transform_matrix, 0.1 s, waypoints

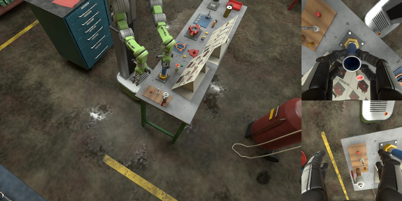R 434 -379 214, 0 0 -100, 0 100 0, 126, tips 18 -74 147, 18 74 147, -18 74 147, -18 -74 147. L 482 -139 165, -1 -1 -100, -73 69 0, 18, tips 20 16 145, 18 -17 146, -18 -15 145, -18 16 145. Base. Camera 942 -933 1261, -28 38 -88, 77 64 3
right matrix: -1.000 0.000 -0.002 0.434 0.000 1.000 0.001 -0.379 0.002 0.001 -1.000 0.214; gripper: 0.126; thumb: 0.018 -0.074 0.147; index: 0.018 0.074 0.147; middle: -0.018 0.074 0.147; ring: -0.018 -0.074 0.147
left matrix: -0.687 -0.727 -0.008 0.482 -0.727 0.687 -0.006 -0.139 0.010 0.001 -1.000 0.165; gripper: 0.018; thumb: 0.020 0.016 0.145; index: 0.018 -0.017 0.146; middle: -0.018 -0.015 0.145; ring: -0.018 0.016 0.145
base: 0.000 0.000 0.000

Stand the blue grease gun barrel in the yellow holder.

right matrix: -1.000 0.000 -0.001 0.434 0.000 1.000 0.000 -0.379 0.001 0.000 -1.000 0.214
left matrix: -0.699 -0.715 -0.009 0.482 -0.715 0.699 -0.006 -0.139 0.011 0.002 -1.000 0.143; gripper: 0.003; thumb: 0.018 -0.008 0.133; index: 0.020 0.018 0.126; middle: -0.016 0.018 0.126; ring: -0.016 -0.017 0.127
